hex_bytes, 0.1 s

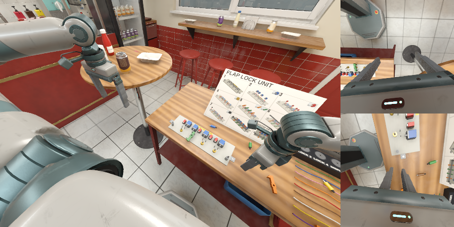R 318 488 156, 0 100 0, 83 0 56, 30. L -253 342 394, 0 100 0, -88 0 48, 128. Base. Camera 572, 0 74 67, 100 0 0

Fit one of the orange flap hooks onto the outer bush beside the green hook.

73B8D18228088099D7C49800800800800800800000800800800
